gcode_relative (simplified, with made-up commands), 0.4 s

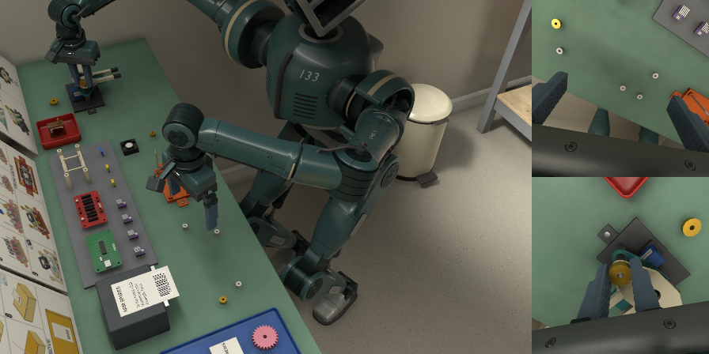R 428 -480 907, -1 -1 -100, 65 -76 0, 22. L 508 134 991, 0 0 -100, 0 -100 0, 110. Base. Camera 899 772 1839, -47 -51 -72, -75 66 2

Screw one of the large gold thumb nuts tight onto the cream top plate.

T1 G91 G1 X0.1 Y0.0 Z0.0 A0.0 B0.3 C-8.6 S12.2
